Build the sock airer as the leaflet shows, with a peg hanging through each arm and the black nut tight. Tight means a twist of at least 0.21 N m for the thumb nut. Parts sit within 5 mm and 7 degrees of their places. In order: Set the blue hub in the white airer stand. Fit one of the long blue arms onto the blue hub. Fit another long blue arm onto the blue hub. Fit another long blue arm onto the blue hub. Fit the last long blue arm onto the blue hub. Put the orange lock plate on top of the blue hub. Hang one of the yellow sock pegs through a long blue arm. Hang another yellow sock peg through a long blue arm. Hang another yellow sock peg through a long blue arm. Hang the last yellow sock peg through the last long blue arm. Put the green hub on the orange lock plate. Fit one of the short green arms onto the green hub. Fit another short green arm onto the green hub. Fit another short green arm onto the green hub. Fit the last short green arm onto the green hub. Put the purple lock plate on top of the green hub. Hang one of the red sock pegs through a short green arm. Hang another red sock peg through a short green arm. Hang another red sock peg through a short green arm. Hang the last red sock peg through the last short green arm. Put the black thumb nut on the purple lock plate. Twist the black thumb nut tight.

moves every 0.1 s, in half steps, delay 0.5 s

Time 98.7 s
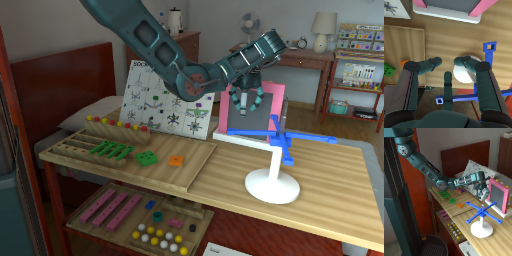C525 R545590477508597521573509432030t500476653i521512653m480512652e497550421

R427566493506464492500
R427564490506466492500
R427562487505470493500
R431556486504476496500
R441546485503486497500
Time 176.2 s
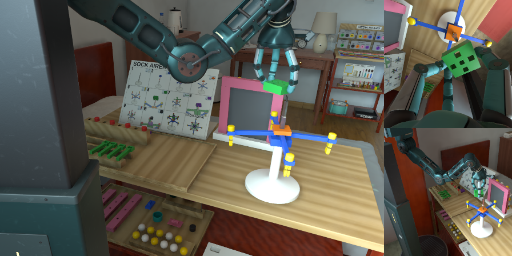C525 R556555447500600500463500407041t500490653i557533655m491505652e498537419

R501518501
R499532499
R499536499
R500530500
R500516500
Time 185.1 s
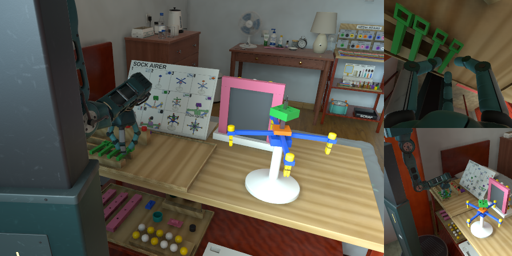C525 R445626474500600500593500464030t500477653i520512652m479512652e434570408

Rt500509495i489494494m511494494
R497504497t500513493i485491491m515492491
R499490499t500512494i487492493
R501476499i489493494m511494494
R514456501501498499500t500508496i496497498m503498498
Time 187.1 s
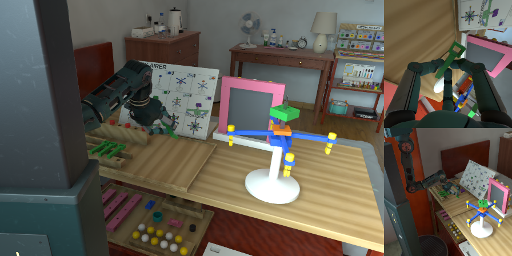C525 R486604474559564549565426518011t500483652i511506650m490506650e427570397

R603440489429484474500i495490495m503493497
R597440486428484488500i495490495m502493497
R592440483432484499500t500514493i495490495m502493497
R585442481437482507500i495490496m502493498
R578444479442480516500i496490496m502493498
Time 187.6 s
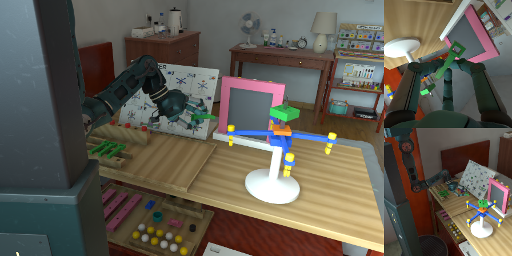C525 R510592472578545543515420558011t500483652i511506650m490506650e432571405

R574444478446478524500i496490496m501493498
R571442472449476529500i496489496m501492498
R572440466451474532500i496489496m501492498
R569438458455470540500i496489496m501492498
R566438445458466546500t500515492i496489495m501492498
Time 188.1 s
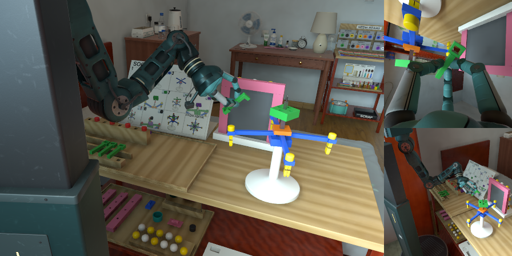C525 R535577467577559524495468595011t500483652i511506650m490506650e451566425

R557444426463462552500i496489495m500492498
R545458406471462555500i496489496m500492498
R525490401480468547500t500511495i500493498m498496500
R507524406489474536500i500493498m498495500
R496542429494484521500t500512494i498492497m499494499
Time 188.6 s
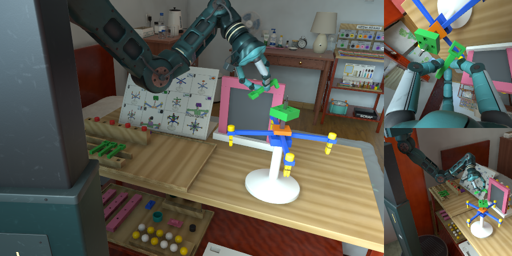C525 R556560456548588504471511595011t500483652i511506650m489506650e476550438

R494542454498492510500t500513493i499493498m498495499
R494532476i499493498m498495499
R498520489t500512494i499493498m498495499
R500510494500500500500t500511495i499493498m498495500
Ri499493498m498495500
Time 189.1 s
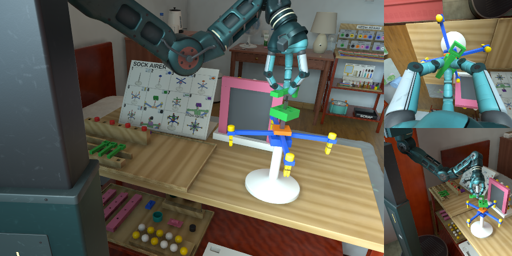C525 R563557432508599494440510579012t500483652i512507650m489506650e495536430

Rt500512494i499493498m498495500
Rt500513494i499493499m498495500
R499500501i499493498m498495500
Ri499493498m499495500
Rt500512494i499493498m499495500
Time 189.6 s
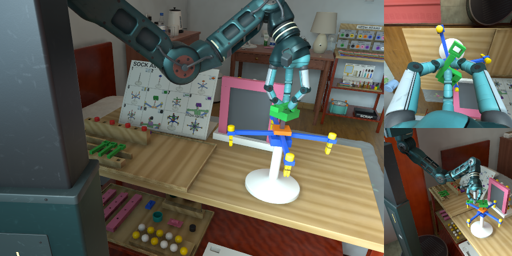C525 R562564427505600493438509578012t500483652i512507650m489507650e494540425

Ri499493498m498495500
R499500501i499493498m498495499
R494500511i499493498m498495499
R490500522501500501500i499493498m498495500
R484504530501498501500i499493498m498495500
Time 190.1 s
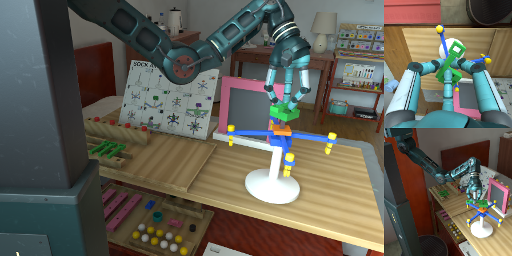C525 R562564427506600493438509578012t500483652i512507650m489507650e494540425

R484506533503498500500i499493498m498495500
R485508529i499493498m499495500
R489506523501500501500i499493498m499495500
R492506515501500501500i499493498m498495500
R495504507i499493498m498495499
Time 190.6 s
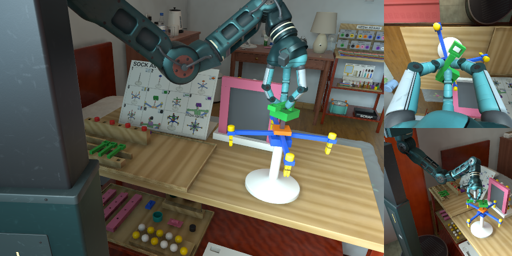C525 R561564429505600494438508578012t500483652i512507650m489507650e493540426

R497508503i499493498m498495499
R499510501i499493498m498495499
R499508501i499493498m498495500
R497502503i499493498m498495500
R496502504i499493498m498495500
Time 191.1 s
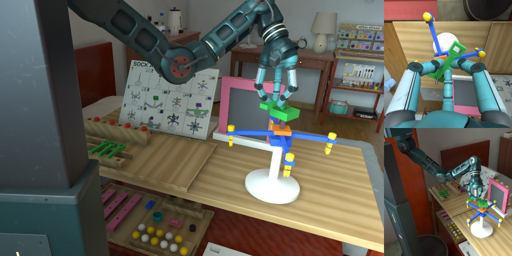C525 R558566436505600496437506578012t500483652i512507650m489507650e491541429

Ri499493498m498495500
Ri499493498m498495500
R501502499i499493498m498495500
R501506499i499493498m498495500
R501510499i499493498m499495500
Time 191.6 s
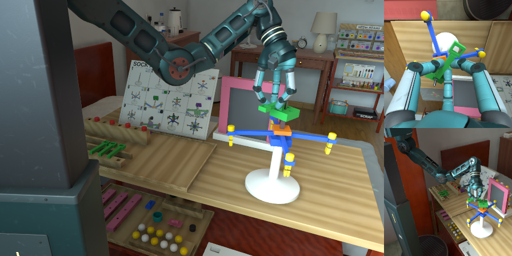C525 R557567437505600496437506577012t500483652i512507650m489507650e490542429

Ri499493498m499495500
Ri499493498m498495499
R500500500i499493498m498495499
Ri499493498m498495499
R500502500i499493498m498495500
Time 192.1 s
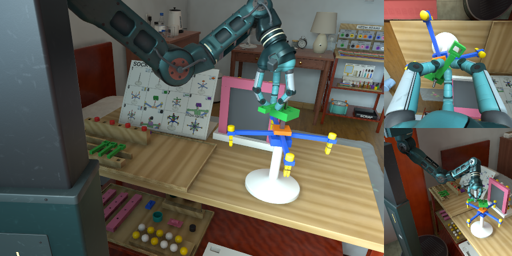C525 R557568437505600496437506577012t500483652i512507650m489507650e490542429

R499506501i499493498m498495500
R499512501i499493498m498495500
R499512501i499493498m499495500
R500510500i499493498m499495500
Ri499493498m498495500
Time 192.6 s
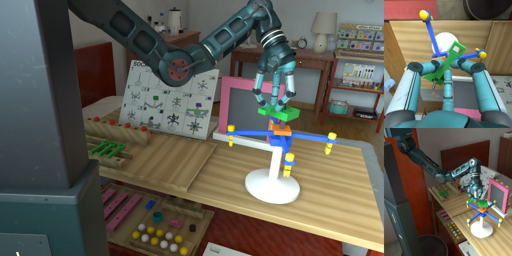C525 R557569437505600496437506578012t500483652i512507650m489507650e490543429

Ri499493498m498495499
Ri499493498m498495500
Ri499493498m498495500
Rt500509496i499495499m499497500
Rt500503499i500498500m500499500
